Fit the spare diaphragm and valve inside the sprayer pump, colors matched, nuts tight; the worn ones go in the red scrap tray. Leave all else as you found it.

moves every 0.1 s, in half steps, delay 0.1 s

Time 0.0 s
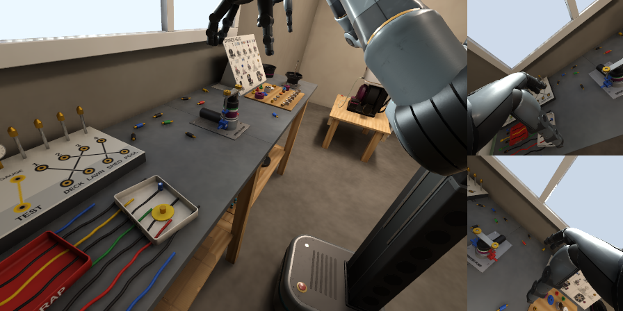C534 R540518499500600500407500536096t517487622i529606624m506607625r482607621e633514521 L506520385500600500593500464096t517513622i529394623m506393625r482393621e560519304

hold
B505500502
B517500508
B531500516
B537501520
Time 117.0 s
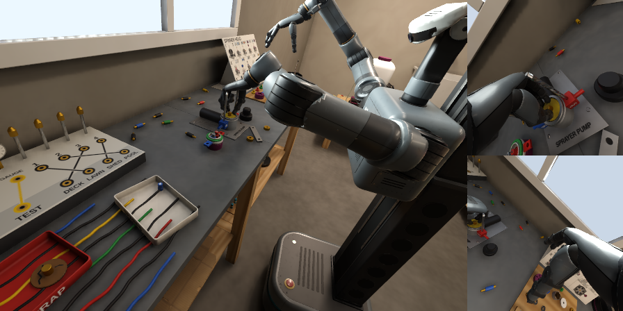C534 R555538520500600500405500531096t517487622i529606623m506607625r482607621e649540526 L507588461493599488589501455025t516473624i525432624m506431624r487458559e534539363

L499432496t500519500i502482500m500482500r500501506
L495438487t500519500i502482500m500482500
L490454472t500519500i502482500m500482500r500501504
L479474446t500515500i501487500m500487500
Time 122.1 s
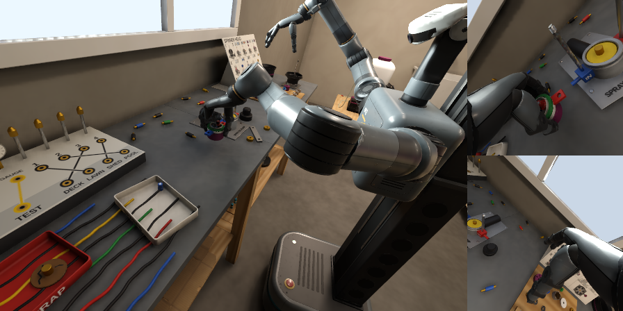C534 R555538520500600500405500531096t517487622i529606623m506607625r482607621e648541526 L495588424494599487589500455050t517491624i526425625m506424625r487458557e538539328

L509404533
L512406542
L517416555
L520426569e498464568
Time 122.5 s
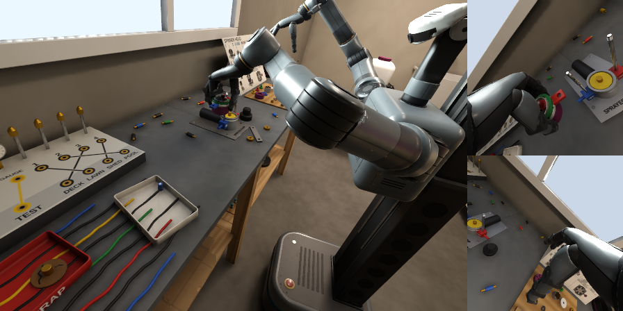C534 R555538520500600500405500531096t517487622i529606623m506607625r482607621e648541526 L498568433494599487589500455050t517491624i526425625m506424625r486458556e538532338

L524440581e500466580
L526458588e500476587
L527480590e502486586
L525500585
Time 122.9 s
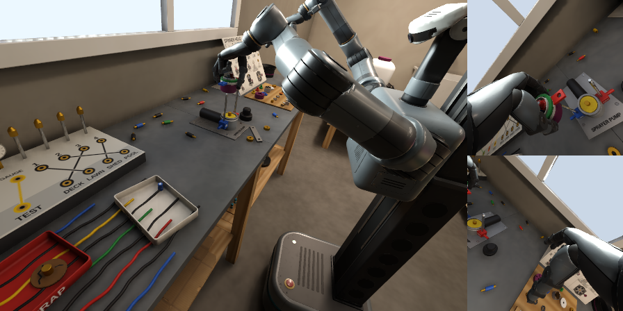C534 R555538520500600500405500531096t517487622i529606623m506607625r482607621e649540526 L503559452494599487589499455050t517491624i526425625m506424625r486458556e538526356

L520518563
L512530536
L505536515
L503534503
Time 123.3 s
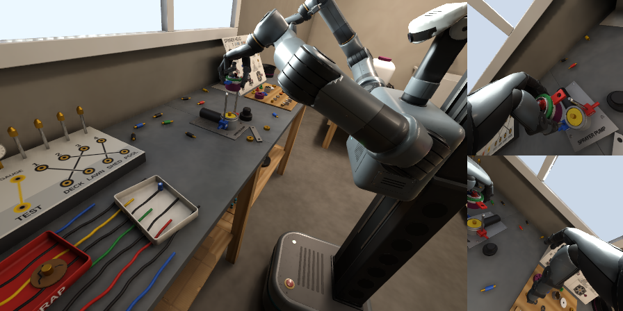C534 R555538520500600500405500531096t517487622i529606623m506607625r482607621e649540526 L506564461494599487589500455050t517491624i526425625m506424625r486458556e538528365

L500524500
Lt503480498
hold
hold
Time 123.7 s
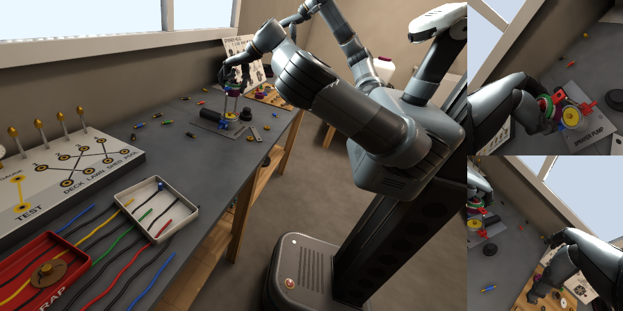C534 R555538520500600500405500531096t517487622i529606623m506607625r482607621e649540526 L506568461494599487589500455050t518491624i526425625m506424625r486458556e537530365

hold
hold
hold
L502502499503500501500
L503504501
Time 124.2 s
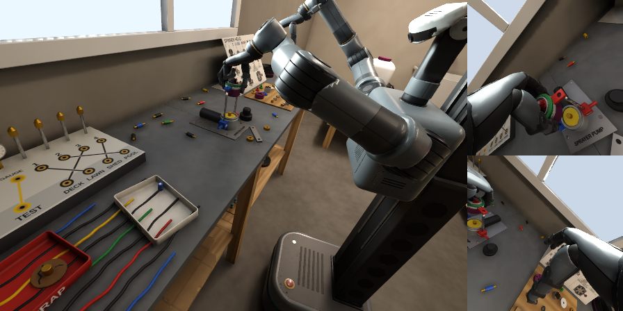C534 R555538520500600500405500531096t517487622i529606623m506607625r482607621e649540526 L506568461493599488589501455050t518491624i526425625m506424625r486458556e537530364

L503504501502500499500t500480498
L500504500
L500506500
L500506500
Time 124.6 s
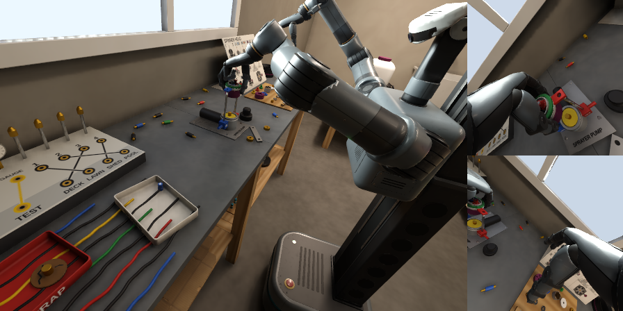C534 R555538520500600500405500531096t517487622i529606623m506607625r482607621e649540526 L506569461494599489589501455050t517491624i526425625m506424625r486458556e537531364

L502506499
L502504499
L500502500
hold
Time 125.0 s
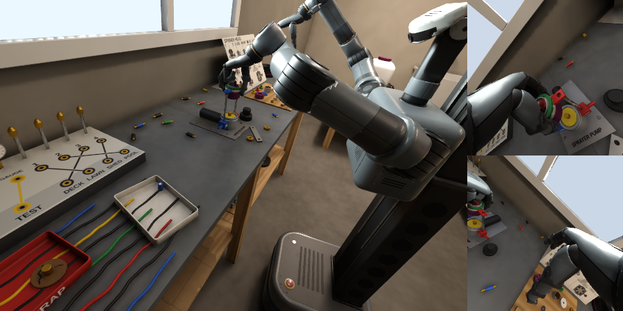C534 R555538520500600500405500531096t517487622i529606623m506607625r482607621e649540526 L506570462494599489589501455050t517491624i526425625m506424625r486458556e537531364

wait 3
L500500500501500502500
L500504500501498502500
L500516500
L500530500e497508499
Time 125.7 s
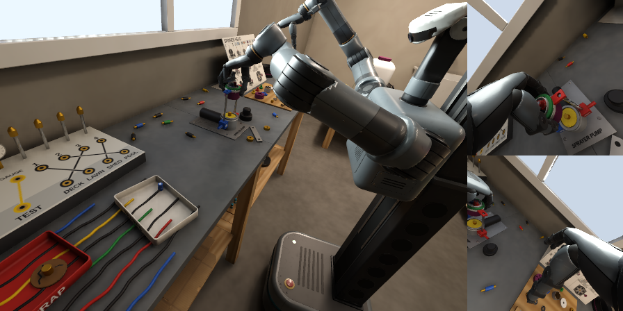C534 R555538520500600500405500531096t517487622i529606623m506607625r482607621e649540526 L506571462493599489590502456050t517491624i526425625m506424625r486458556e536532364

L500548500e497510497
L500558500
L502558499
L502550499
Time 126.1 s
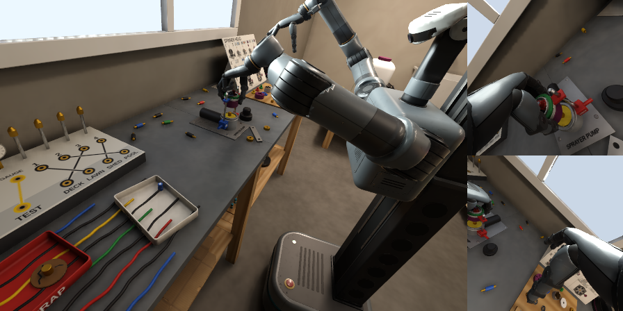C534 R555538520500600500405500531096t517487622i529606623m506607625r482607621e648541526 L506582462493599489590501456050t517491624i526425625m506424625r486458556e535536364

L500536500
L500520500
L501512497
L501506497
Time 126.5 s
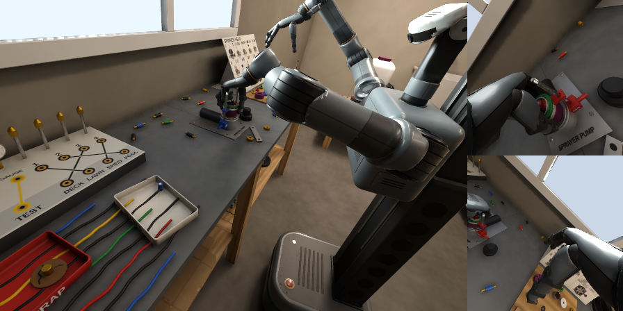C534 R555538520500600500405500531096t517487622i529606623m506607625r482607621e648541526 L506589462493599489590502456050t517491624i526425625m506424625r486458556e534538364

L500502500
hold
L500500500
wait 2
Lt501490500i500505499m500505499
Lt499500500i500501500m500501500
Lt500501500i500499500m500499500
Lt500501500i500498500m500498500
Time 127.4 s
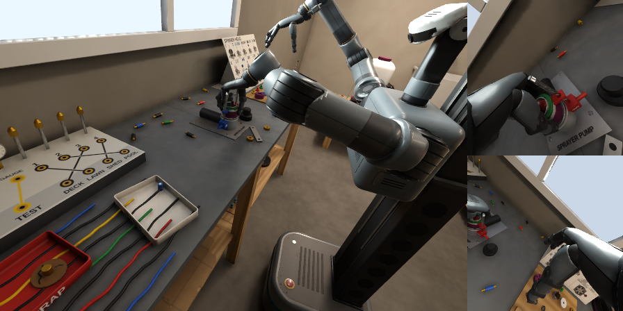C534 R555538520500600500405500531096t517487622i529606623m506607625r482607621e648541526 L506590462493599489590501456053t517493624i526425625m506424625r486458556e534538364

Lt500501500i500497500m500498500
L500496500t500502500i500497500m500497500
L500482500t500507500i501488500m500489500r500501504
L500464500t500505500r500502506
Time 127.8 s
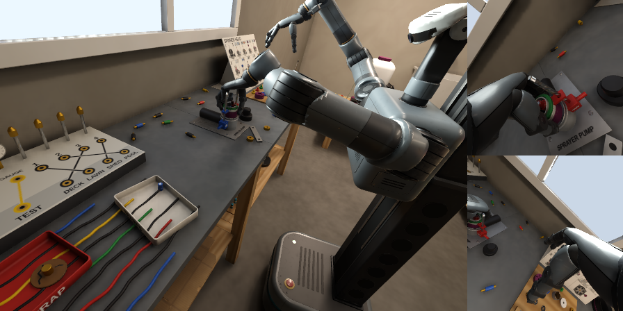C534 R555538520500600500405500531096t517487622i529606623m506607625r482607621e648541526 L506589462493599489590501456058t517495624i526421625m506420625r486458557e534538364

L500448500t500502500r500502508
L500438500501498502500t500498500e510470503
L499444498496492506500t500497500r500500504e513466514
L502454499491486510500
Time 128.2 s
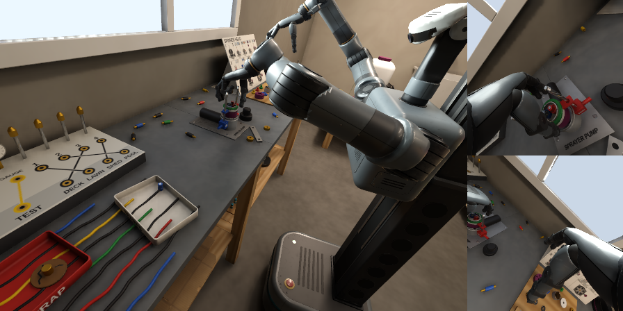C534 R555538520500600500405500531096t517487622i529606623m506607625r482607621e649540526 L506578462492599489590503457070t517498624i527411625m506411625r487460565e536532365

L502462499487482513500
L499466498486480515500r500500501
L497476492488480515500
L498488488489484512500
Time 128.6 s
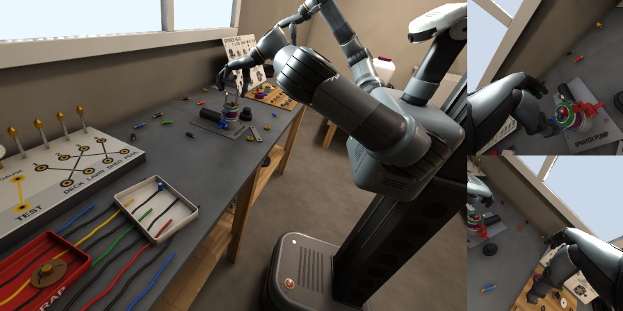C534 R555538520500600500405500531096t517487622i529606623m506607625r482607621e649541526 L506570461485596478595508470069t517496624i527411625m506411625r487460566e540527372

L498506488491486510500
L497522491493488509500
L498528494494492506500
L499526498497496503500
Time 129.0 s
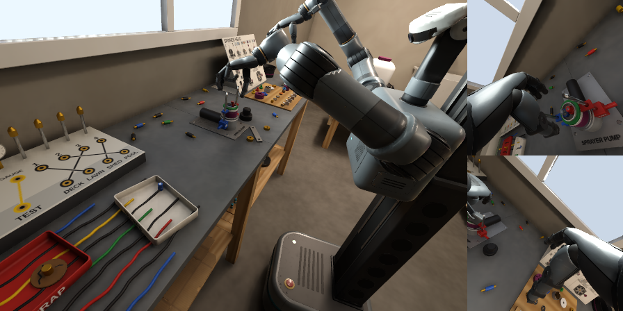C534 R555538520500600500405500531096t517487622i529606623m506607625r482607621e649541526 L505572458481594471597513479069t517496624i527411625m506411625r487460567e541528375

L502516499
L502506499
hold
hold
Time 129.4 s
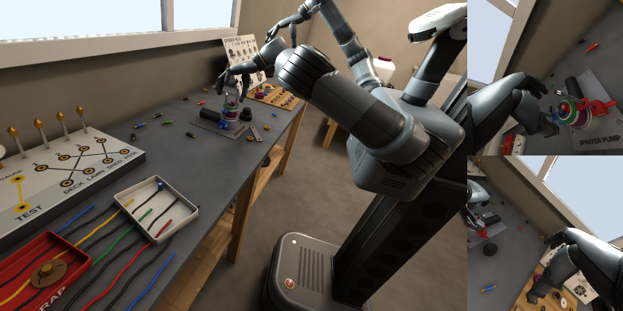C534 R555538520500600500405500531096t517487622i529606623m506607625r482607621e649541526 L505574458480593470597514480069t517496624i527411625m506411625r487460567e540529376

Li500499500m500501499
Lt500504500i500495500m500514495
Lt500510500i501489500m500534480
Lt500514499i501486499m500540464
Lt500513498i501489499m500529461
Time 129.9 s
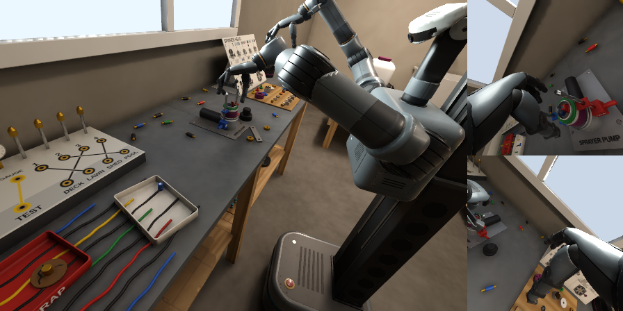C534 R555538520500600500405500531096t517487622i529606623m506607625r482607621e649541526 L505574458480593470597514480067t516505624i528400625m506444606r487460567e540529376

hold
Lm500504488
Lt501501500m500502494
Lm500500495
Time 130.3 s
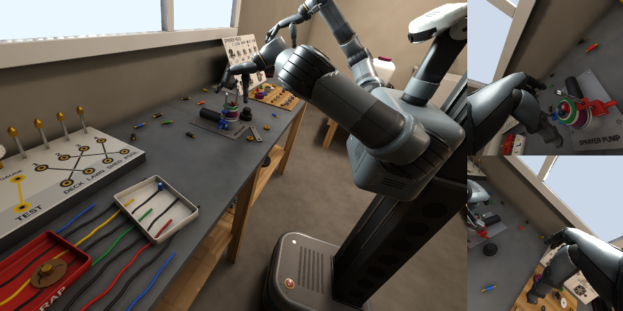C534 R555538520500600500405500531096t517487622i529606623m506607625r482607621e649541526 L505574458480593470597514480070t516513622i529397624m506457579r487460567e540529376

L500500500500498500500t500495502i499505501
L500504500t500489502i499511501
L500506500t500488501i499510500
L500506500498500501500t500489500i499507499
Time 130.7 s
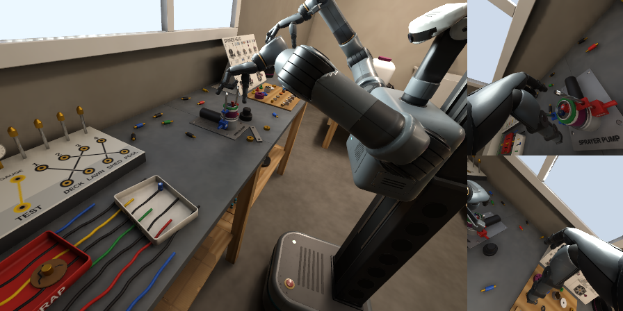C534 R555538520500600500405500531096t517487622i529606623m506607625r482607621e649541526 L505575458480593469597514481055t517503624i528407626m506456575r487460567e540529376

L500504500t500489500i500507499
L500504500500500500500t500487500i499510500
L500504500t500487500i499511500
L499506498t500489500i499511500
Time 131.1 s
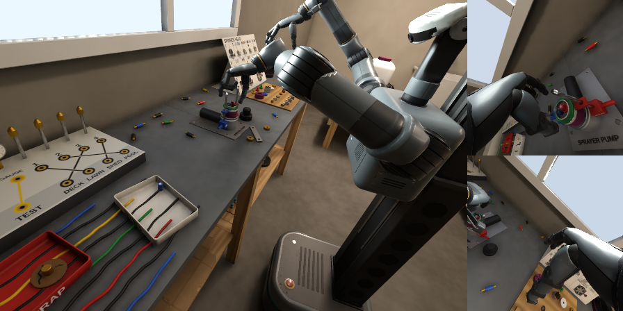C534 R555538520500600500405500531096t517487622i529606623m506607625r482607621e649541526 L505576458480593469597514480036t517489624i527418625m506456575r487460567e540530376

L499506498t500490500i499511500
L500504500t500492500i499512500
L500504500t500493500i499513500
L500506500t500492500i500506500
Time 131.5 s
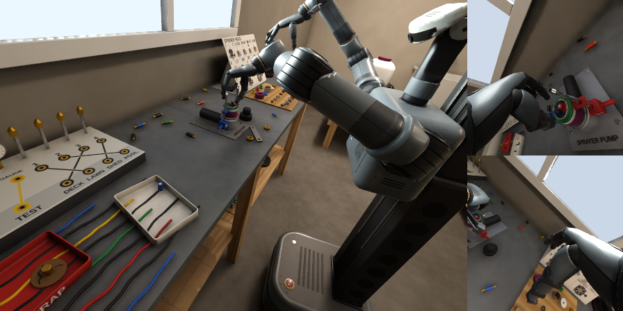C534 R555538520500600500405500531096t517487622i529606623m506607625r482607621e649541526 L505577458480593469597514480019t517479624i525432625m506456575r487460567e540530376

L500508500i500503499
L500510500t500496499i499507498m500500499r500500499e503498501
L499512498t500499500i500503500r500501500
L502512499i500499500r500501500
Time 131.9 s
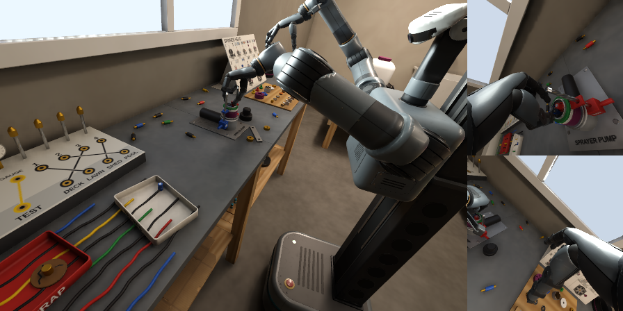C534 R555538520500600500405500531096t517487622i529606623m506607625r482607621e648541526 L505580458480593469597514480009t517473623i525439624m506456575r487460566e540530376

L502510499t500493499i500504499m500500499r500500499
L500506500t500498500i500499500m500500501r500499500
Lt500495499i500504499m500501500
Lt501489497i499508497m500500498r500500498
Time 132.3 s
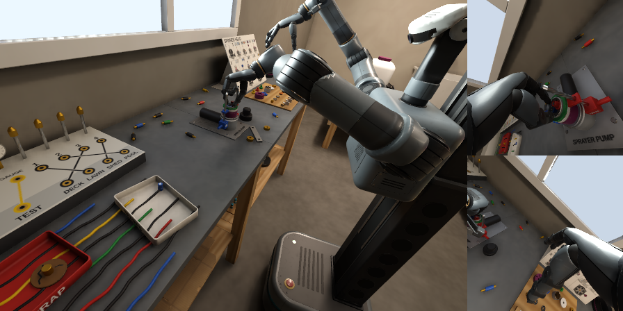C534 R555537520500600500405500531096t517487622i529606623m506607625r482607621e648541526 L505581458480593469597514480008t517472624i525439624m506456575r487460566e540531376

L500502500t502483495i499515494m500500497r500500497
Lt502483495m500500497
Lm500500497r500500497
Lt503485496i500508497m500500497r500500497
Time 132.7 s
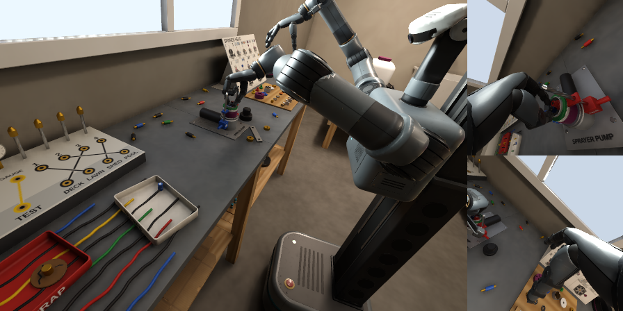C534 R555538520500600500405500531096t517487622i529606623m506607625r482607621e648541526 L505581458480593469597514480002t514469623i524446622m506456571r487460563e540531377

Lt503495499i500500501m500500497
Lm500500497r500500497
Lt504496499i500501500m500500497
Lm500500497r500499497
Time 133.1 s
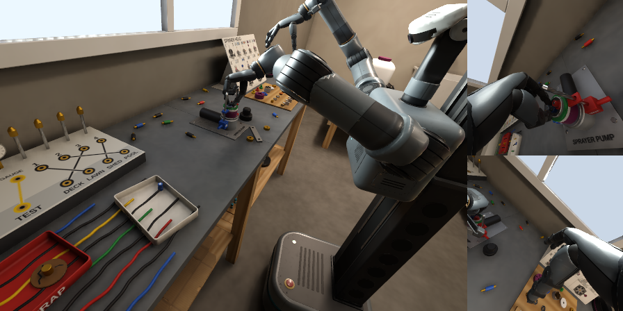C534 R555537520500600500405500531096t517487622i529606623m506607625r482607621e648541526 L505581458480593469597514480002t514468623i524444623m506456567r487460559e540531376

Lm500500497
Lt503495499r500499498
Lm500499498r500499499
L500488500r500499499
L498470501r500499499
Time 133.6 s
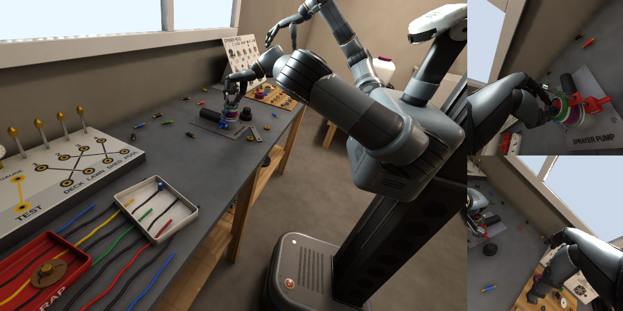C534 R555538520500600500405500531096t517487622i529606623m506607625r482607621e648541526 L505580458480593469597514480003t515469623i524444623m506455564r487458557e540531376

L497442499500498500500
L497420492t502493499i500505499
L490412476500496500500t501494499e511462482
L478412455500494500500e509460465
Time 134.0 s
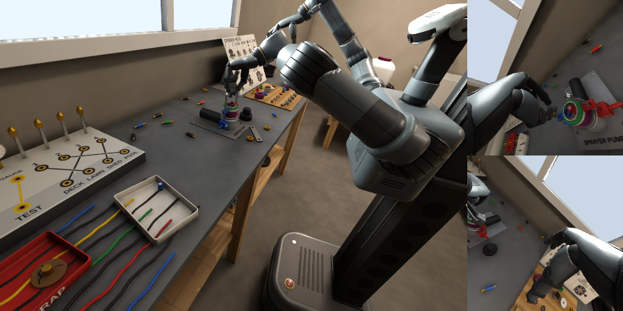C534 R555538520500600500405500531096t517487622i529606623m506607625r482607621e648541526 L504565456481593469597514482001t516467623i524444624m506455563r486457556e542525374

L467424435500494500500t501494498i500507498
L462444420500494500500t501493498
L456464409500492500500
L454480404500492500500e497494423
